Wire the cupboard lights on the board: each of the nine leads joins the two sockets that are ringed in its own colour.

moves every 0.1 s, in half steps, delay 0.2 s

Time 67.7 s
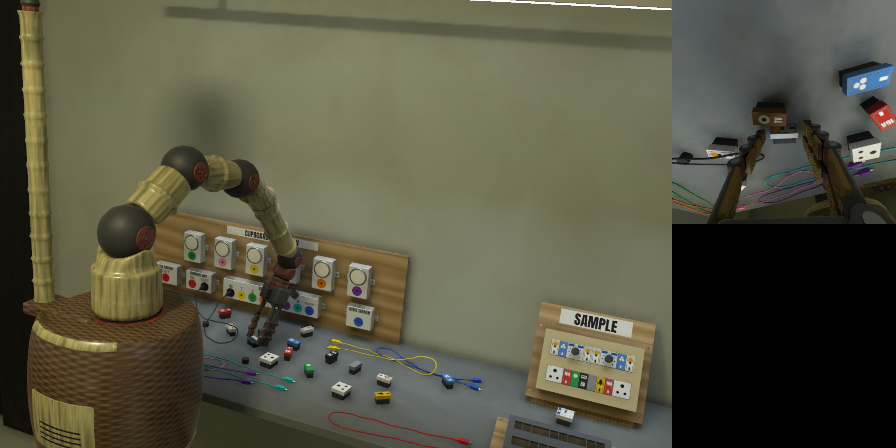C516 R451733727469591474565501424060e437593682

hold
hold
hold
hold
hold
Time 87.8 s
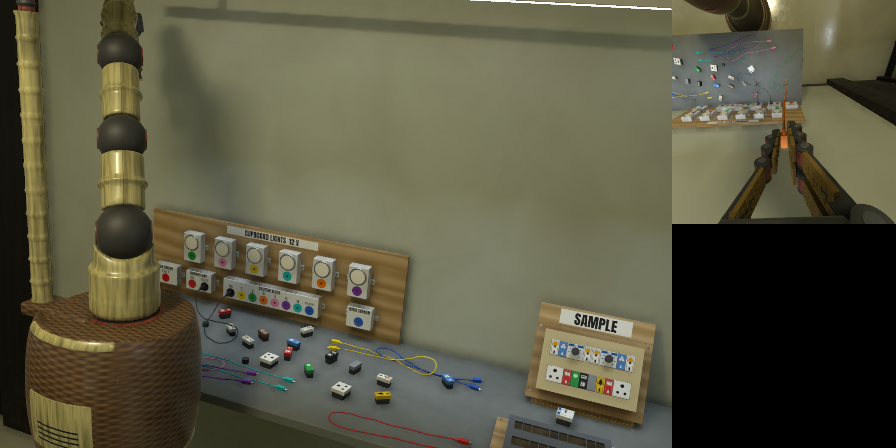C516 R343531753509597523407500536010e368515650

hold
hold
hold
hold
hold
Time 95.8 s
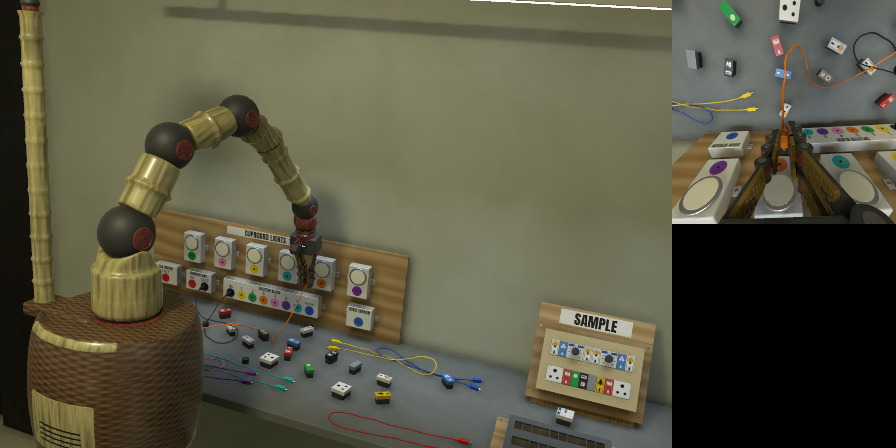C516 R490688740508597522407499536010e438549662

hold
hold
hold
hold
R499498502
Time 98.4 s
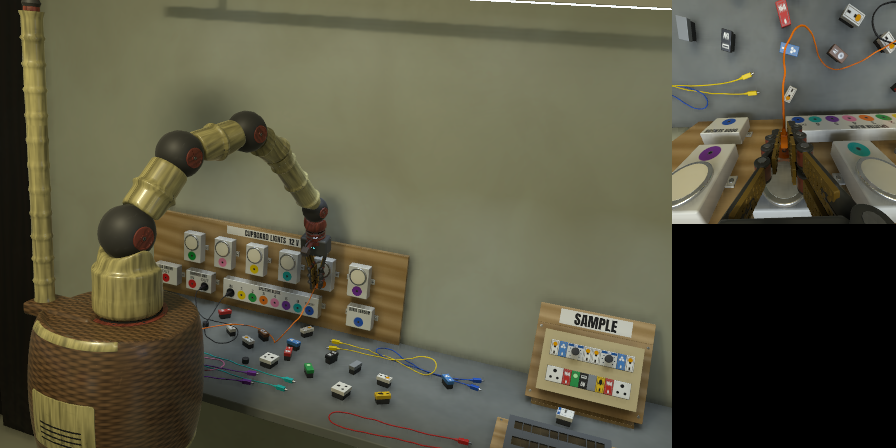C516 R496692751508597522406500534010e442558669

R506492516
R506492519
R508492523
R510490527
R510490527
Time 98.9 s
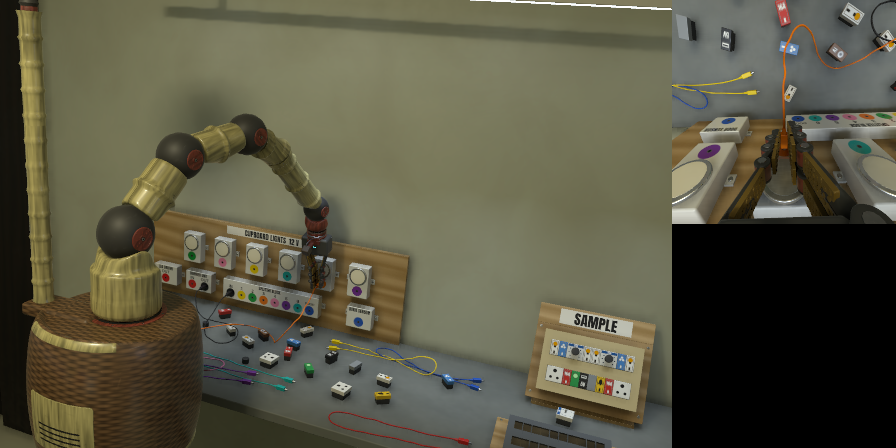C516 R497692752507598521406500534010e443561671

hold
hold
R505492514
R501494506
R498494499
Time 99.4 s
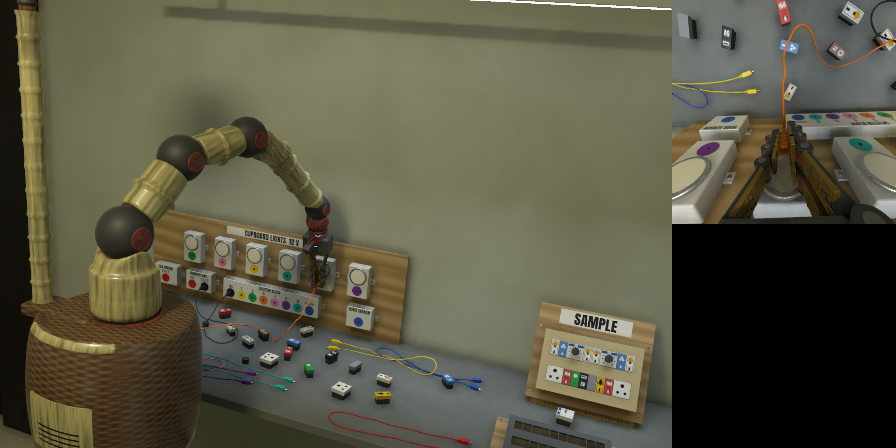C516 R497692754507598520406500534010e443563672

R496496495
hold
hold
R496494495
hold
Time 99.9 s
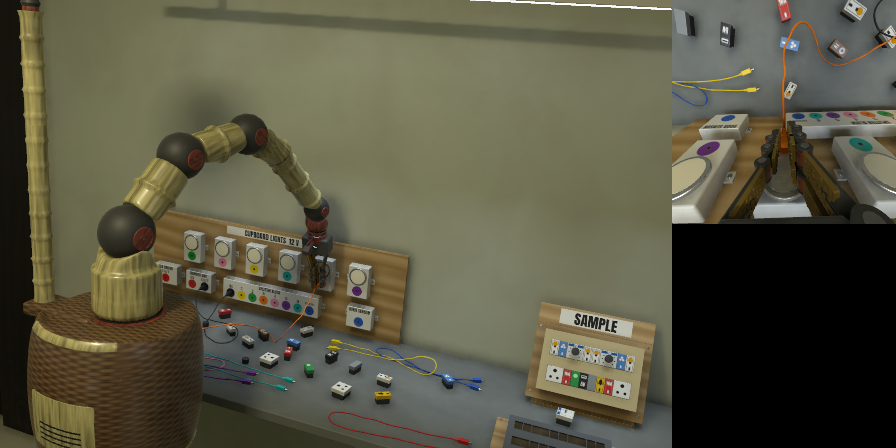C516 R497692754508597522406500534010e442560670

hold
hold
R496494495500500500522
hold
hold
hold
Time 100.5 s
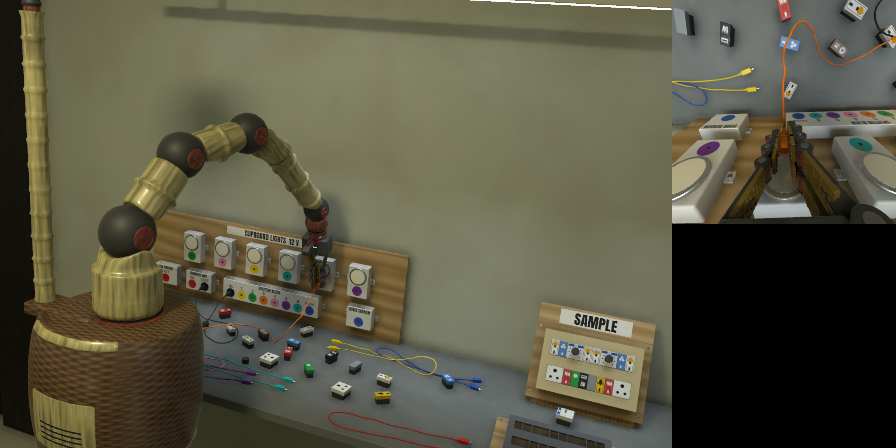C516 R497692754508597522406500534010e442559670

hold
hold
hold
hold
hold
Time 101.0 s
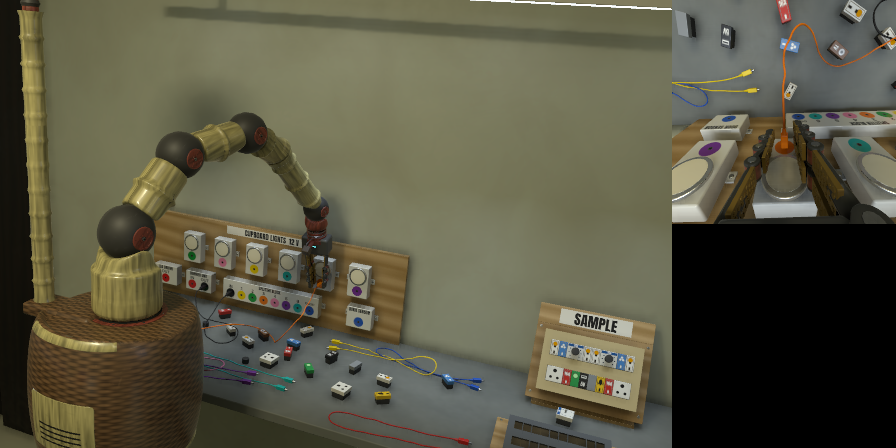C516 R497691753508597522406500534033e442559670

hold
R494466491
R491434481
R489404475500498500500
R483398468500496500500
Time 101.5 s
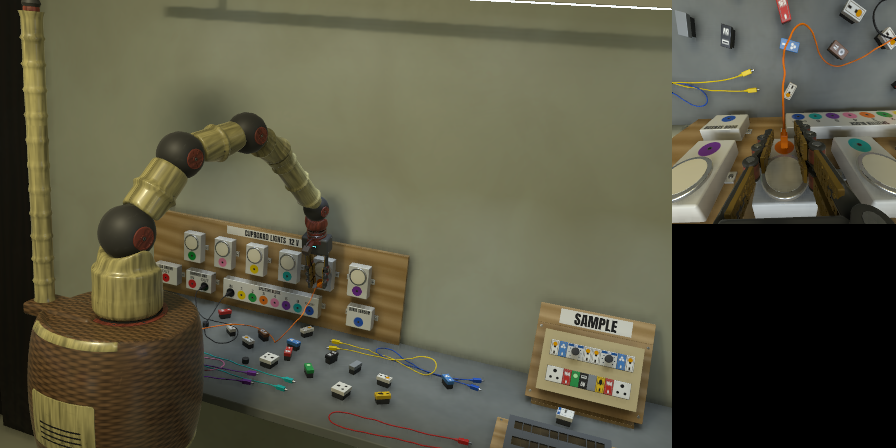C516 R497690753508597522406500534032e442558669

R469412471500488500500
R453440473500478500500
R423474477499468502500
R398498481499458502500
R387522482499450502500
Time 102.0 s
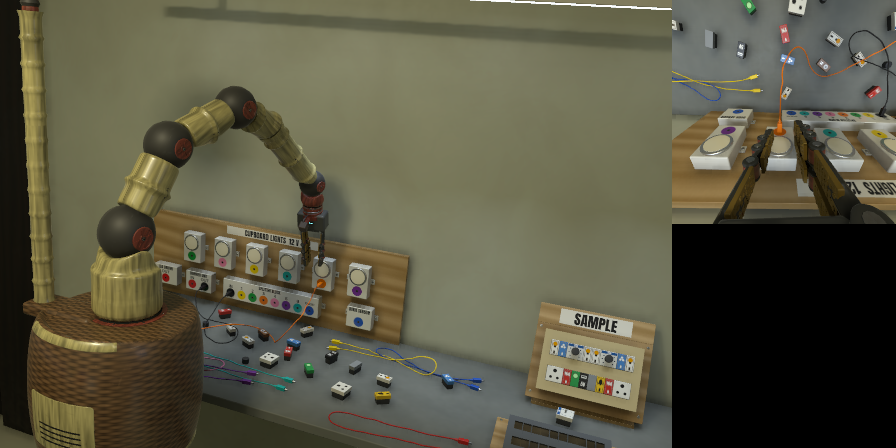C516 R491668745507597524403500526032e435541659

R387536485500444500500
R391548488500440500500
R394552493500436500500
R397554492499434502500
R397552492499432502500
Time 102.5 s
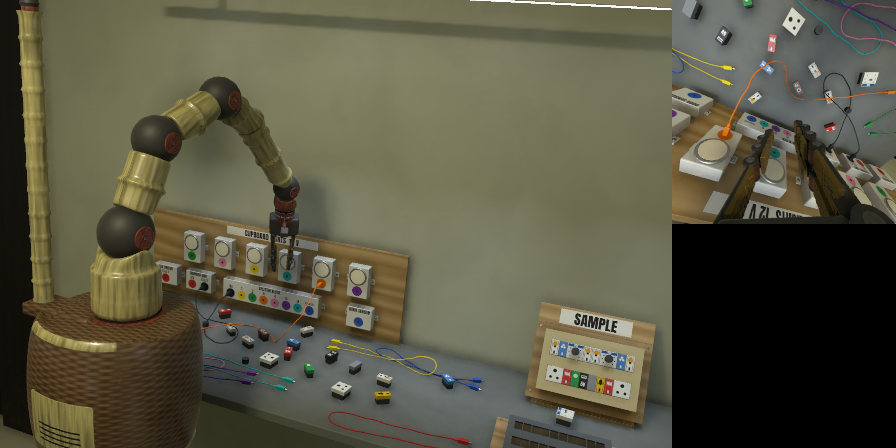C516 R463675742496597524402501480032e426537658

R393548492500430503500
R390544492500430503500
R388540491502430501500
R389540489500432500500
R388538488500434500500
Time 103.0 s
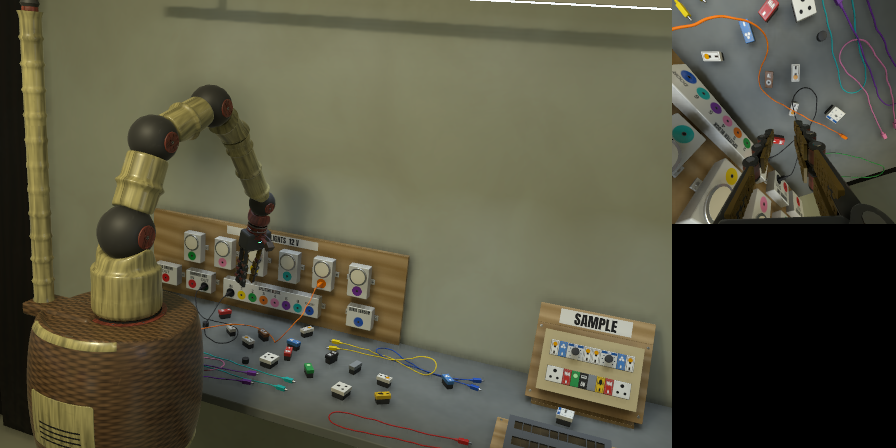C516 R435689740483597516432500427032e419543664

R385536489499438502500
R385534489500442503500
R383536487502446501500
R386540484502454501500
R392544486502460501500
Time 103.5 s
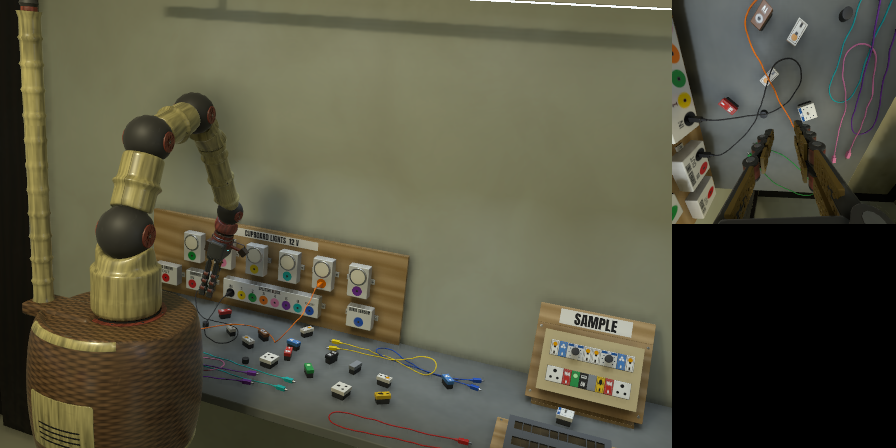C516 R405700738477597504484500401032e406550672

R406550487500472503500
R425552488500486503500
R453552490500496503500
R476546492502500501500
R491526496
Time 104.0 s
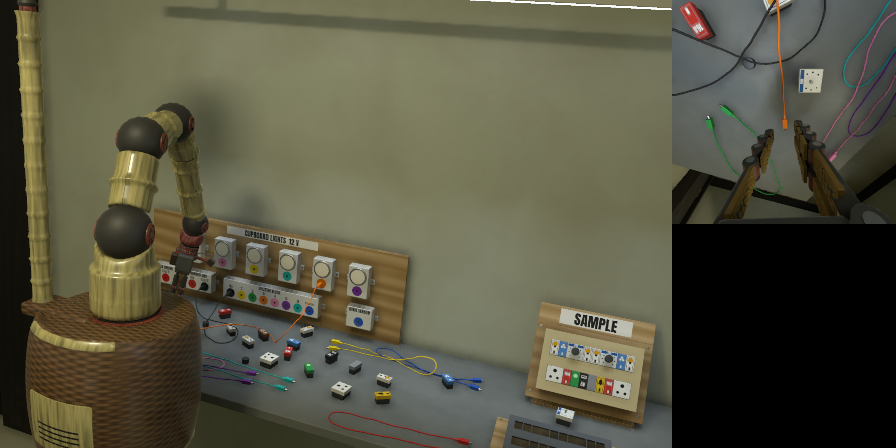C516 R378713735477597496515500401032e392559679

hold
hold
R502496497500500500500
hold
hold
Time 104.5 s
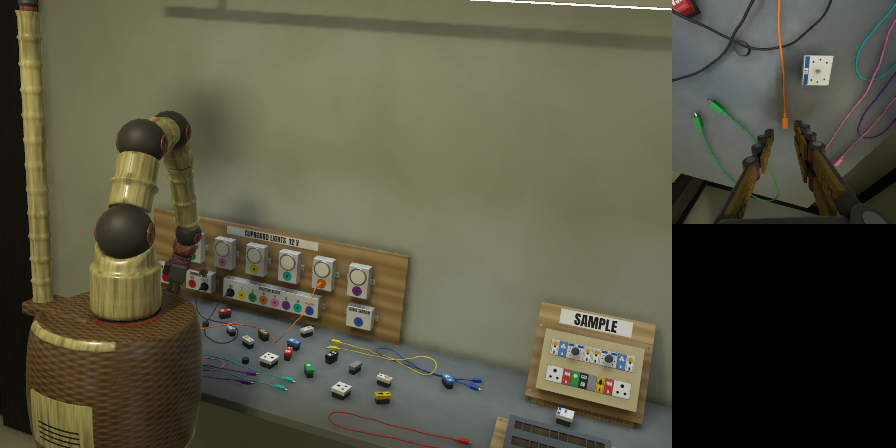C516 R374720734476597496516500401032e389563681

hold
hold
hold
R505496496
hold
hold
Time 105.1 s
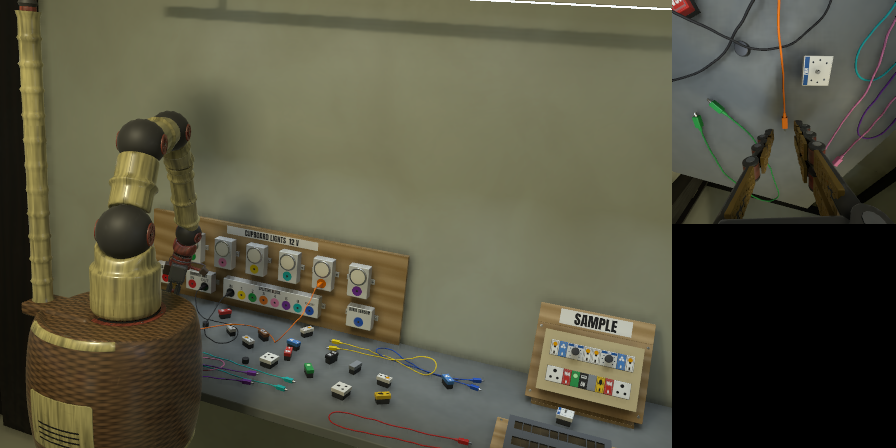C516 R374720734476597496516500401032e389564681

hold
R500518497500500500490
R499542494500502500500
R500558493
R501556496
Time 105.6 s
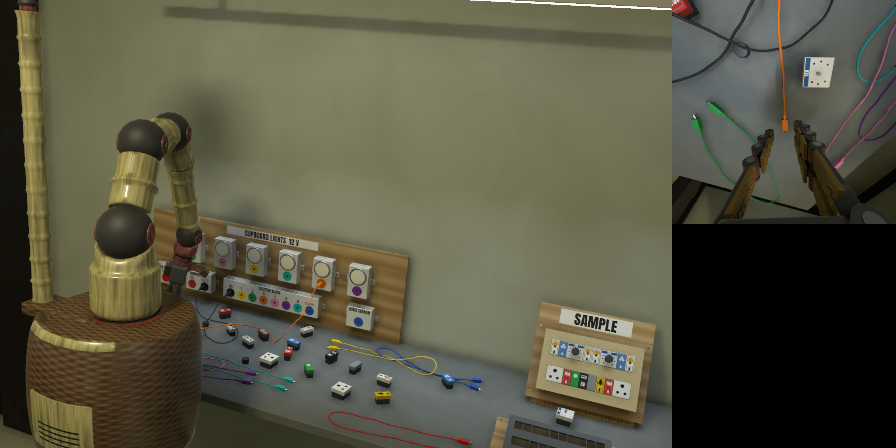C516 R375723734476597496516500401032e390565682

R502546497502500501500
R501530496
R502512497
hold
R501502496500500500477
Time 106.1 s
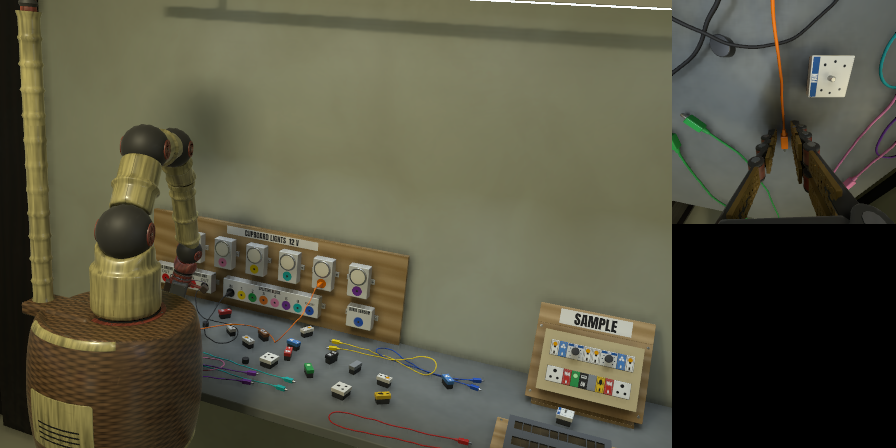C516 R375735734476597496515500401022e390576686

hold
hold
R500502497502500501500
hold
hold
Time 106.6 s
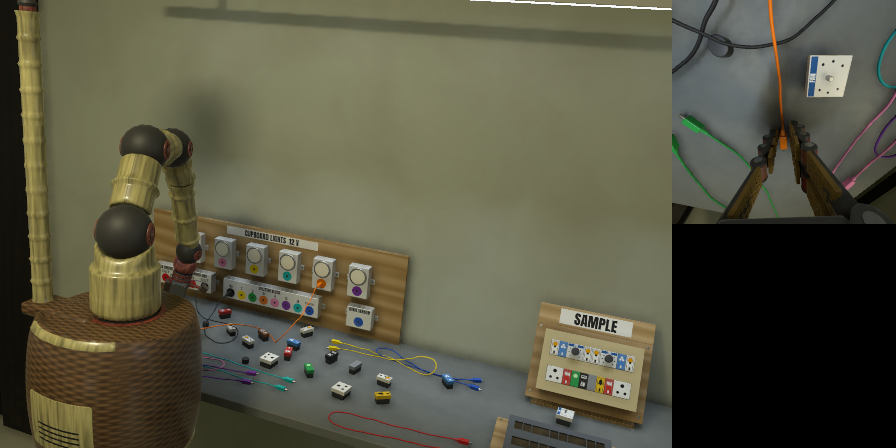C516 R375735733476597495515499401015e390576686

hold
hold
hold
R501500498
hold
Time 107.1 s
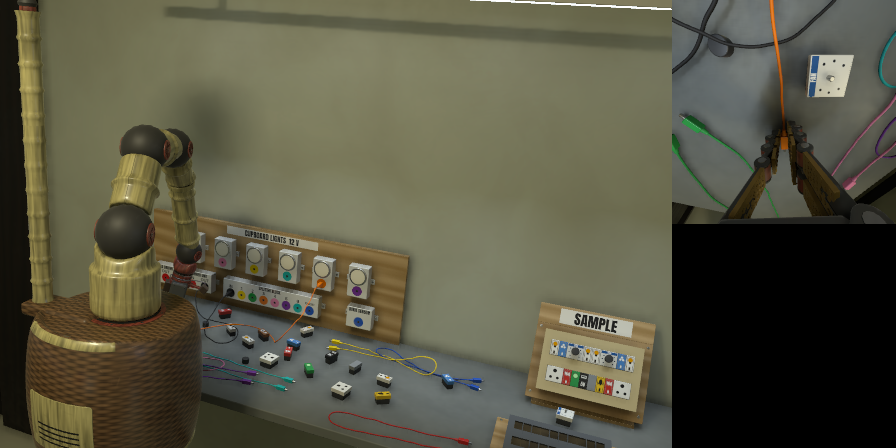C516 R375735734476597496515499401010e390576686

hold
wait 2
R504472501
R512440504500502500500
R530406509500510500500
R547394510500522500500
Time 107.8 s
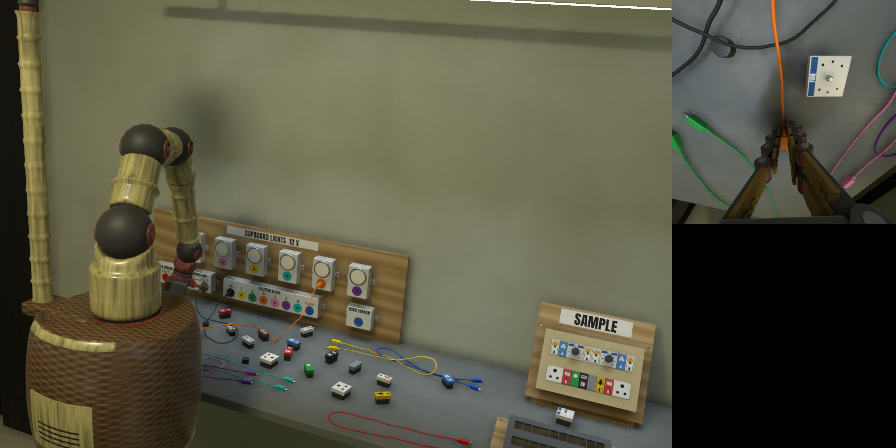C516 R375732734476597497515500401010e390575685

R564390517500534500500
R576394521497544500500
R583400525497552500500
R586406528500558500500
R591414528500564500500
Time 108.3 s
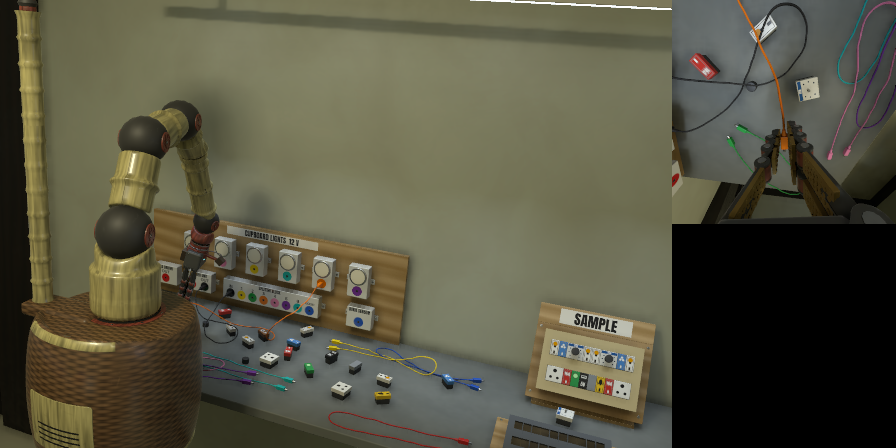C516 R390706739476597503487500401010e398555676

R596424527498568499500
R605442529498570499500
R609460530501570498500
R613488528501572498500
R613510528501572498500
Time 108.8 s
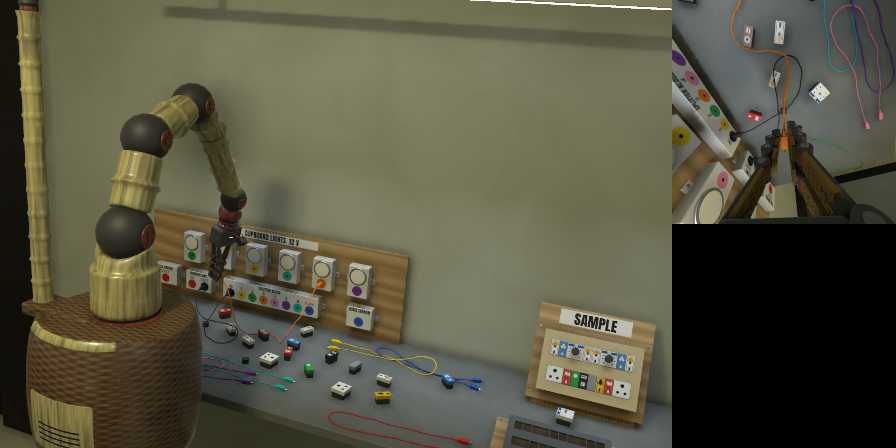C516 R415687747481597516433499426010e407543668

R608538524500572500500
R602554522501570498500
R594564521500566497500
R587560523500558497500
R569546520501544498500
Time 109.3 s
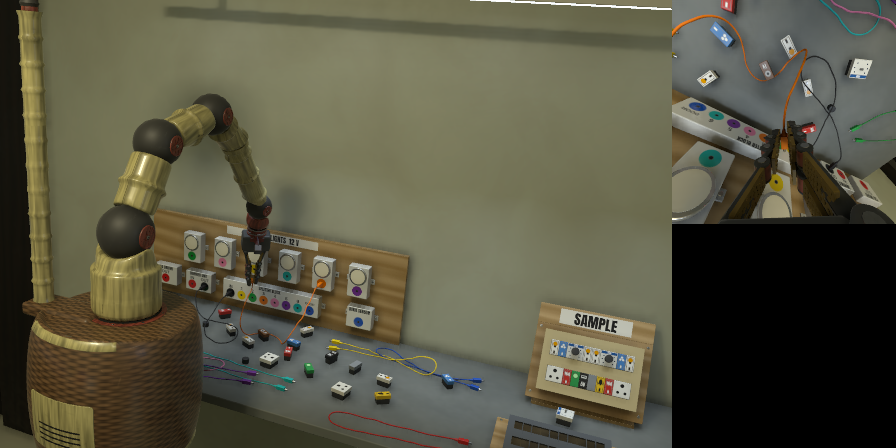C516 R444695754494597524402499481010e419549671

R544528517501530498500
R505500514501524498500
R471478509501522498500
R444474502501522498500
R434490496500522500500
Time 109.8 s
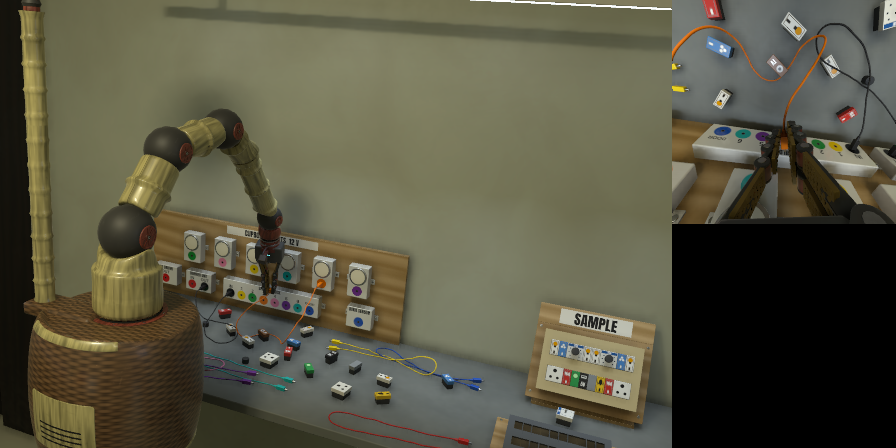C516 R455703760503597524401499515010e425559677

R439530488500524500500
R457564488500522500500
R481578506500514500500
R502568528
R514546539
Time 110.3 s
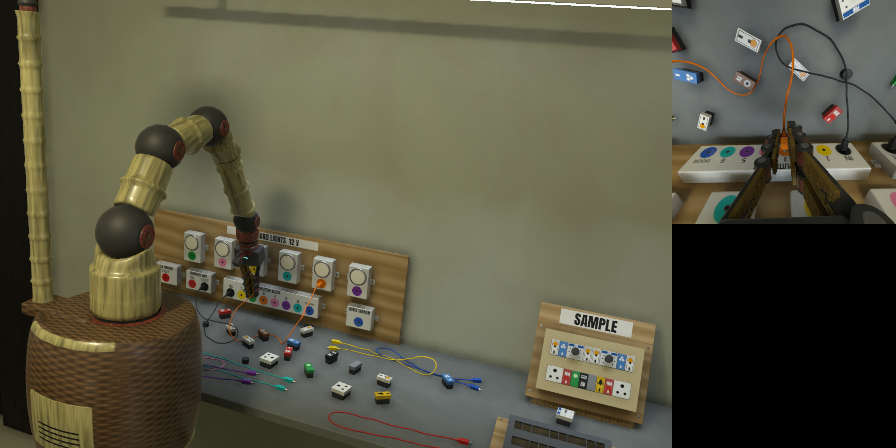C516 R441709759508597523406500534010e416558680

R514526535
R509506521
hold
hold
hold
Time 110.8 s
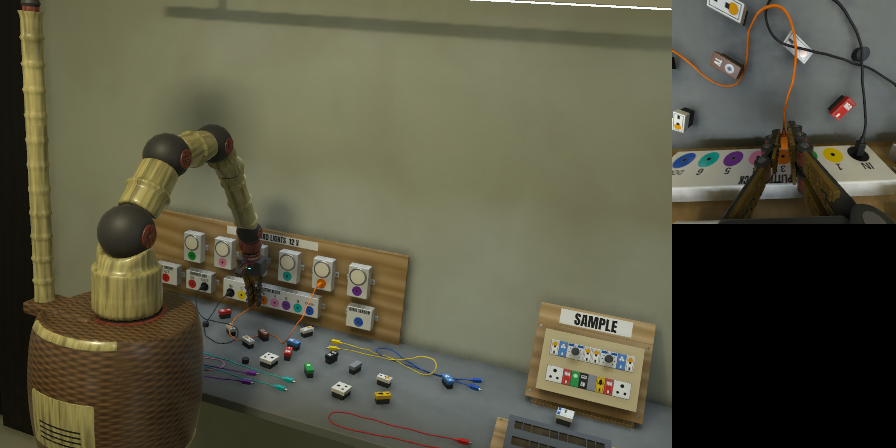C516 R443719768509597523406500535010e417571687

hold
hold
hold
hold
hold
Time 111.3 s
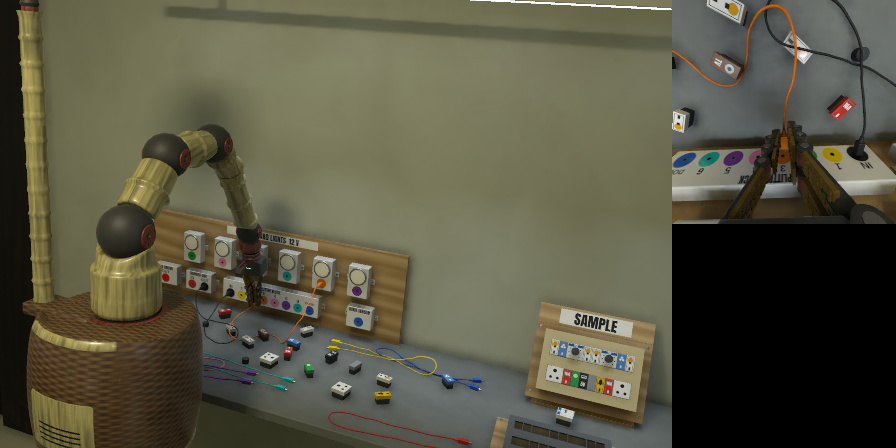C516 R443719767509597523406500535010e417571687

R507498500
R513500507
R513498509
R509496509
R504498508
R504496508
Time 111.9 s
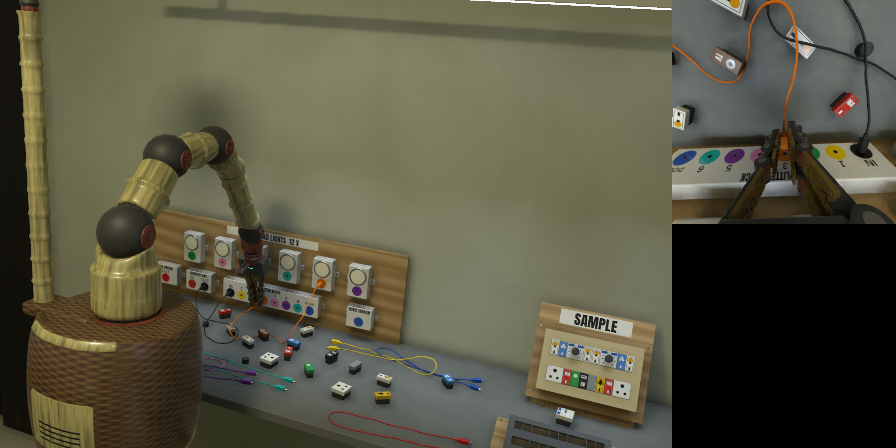C516 R445719769509597523406500535010e418572687

R507494510
R508494513
R508494516
R512494518503500500500
R512492521
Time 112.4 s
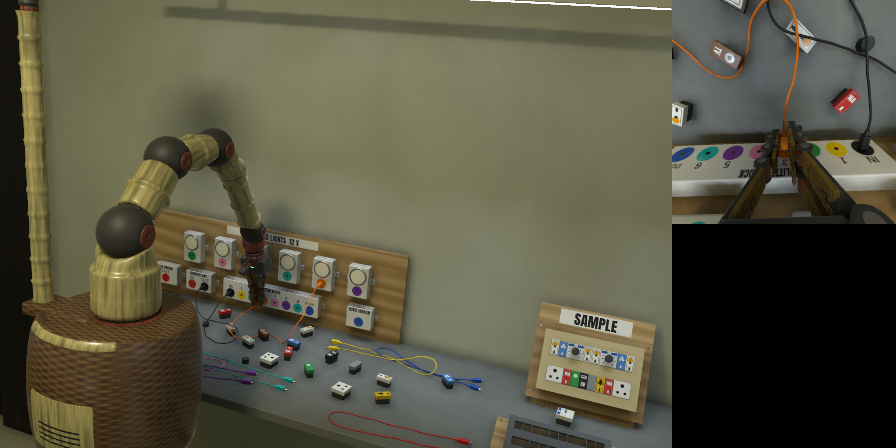C516 R446719771508597522406500535010e418574688

R512492524
R512492524
hold
R507494507
R503496500
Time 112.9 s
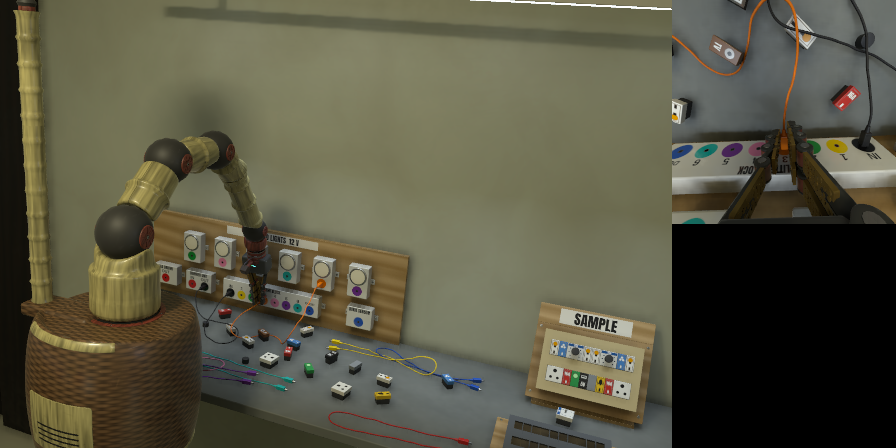C516 R446719772507598520406500535010e419576689

R500496493
R498496489
R498496489
hold
hold
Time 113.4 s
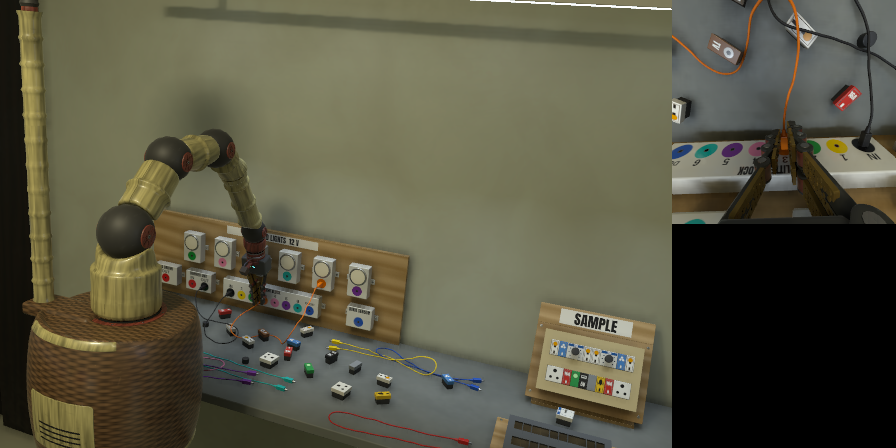C516 R446719772508597523406500535010e418574688

R499494494500500500500
hold
hold
hold
R500494493500500500522
hold
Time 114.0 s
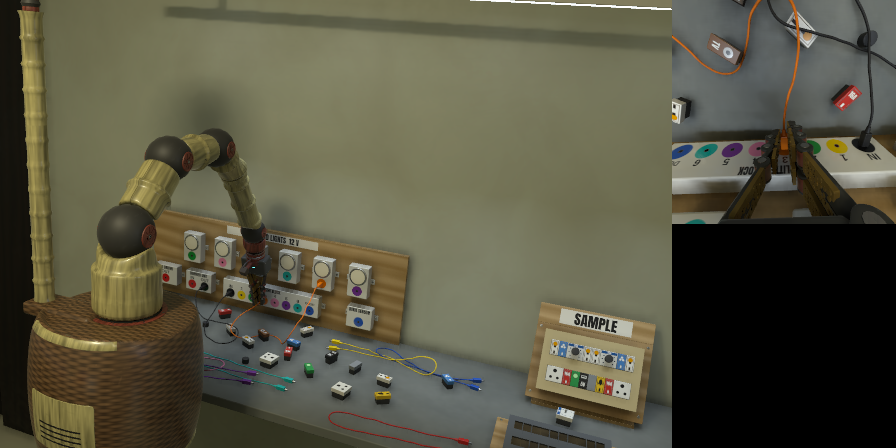C516 R446719772508597523406500535010e418574688

hold
hold
hold
hold
hold
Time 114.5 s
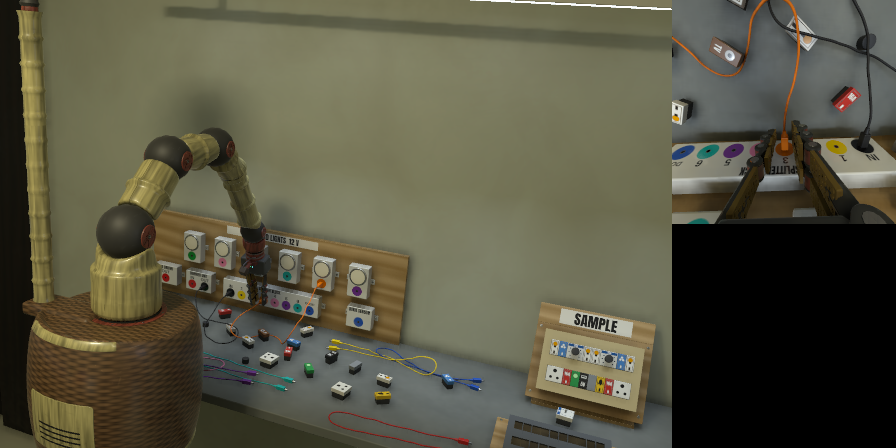C516 R446719771508597523406500535029e418573688

hold
hold
hold
R497466488
R494436478
R490404473500504500500
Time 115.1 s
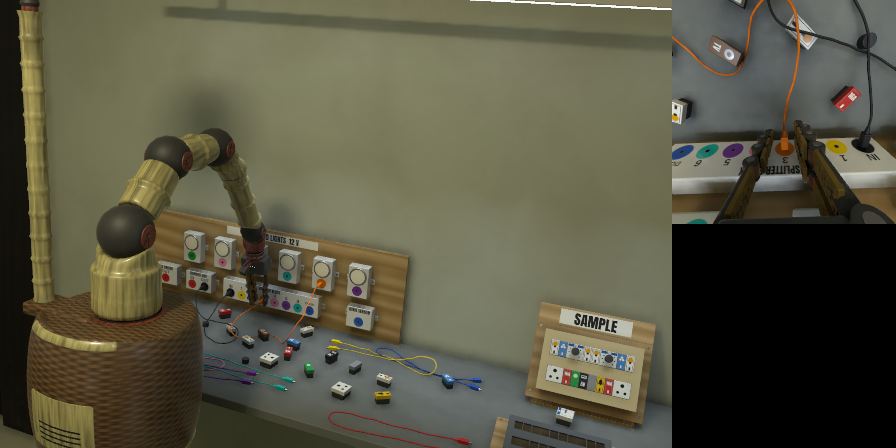C516 R446719771508597523406500535033e418574688

R485396467499508502500
R469406475499516502500
R447432484497526500500
R412468498497540500500
R386494511498552499500
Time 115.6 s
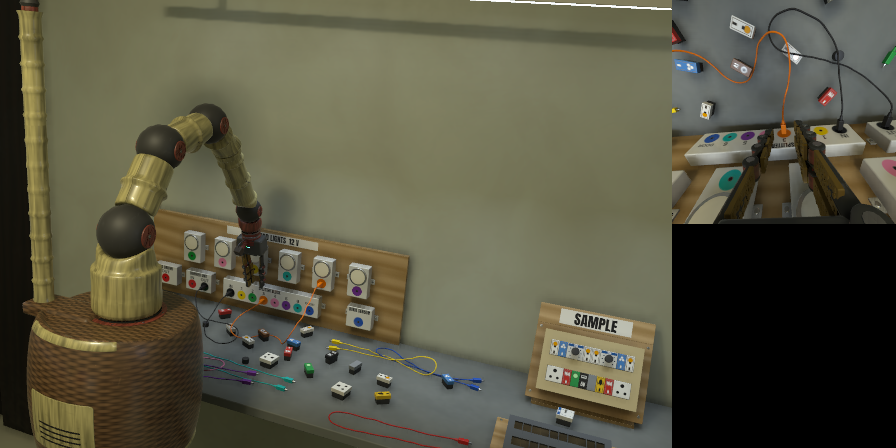C516 R442698765509597523408499540032e414555679

R374524518498562499500
R376538524500566500500
R378542523502568501500
R379532524502568501500
R376522524502562501500
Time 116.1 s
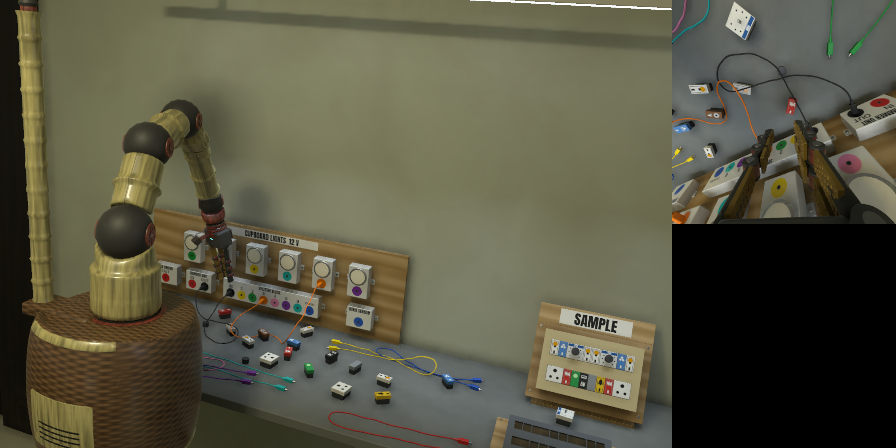C516 R414699768519597515437501578033e394557684

R376520524502554501500
R379520521502540501500
R383524519502524501500
R398530515502510501500
R417538509500504503500
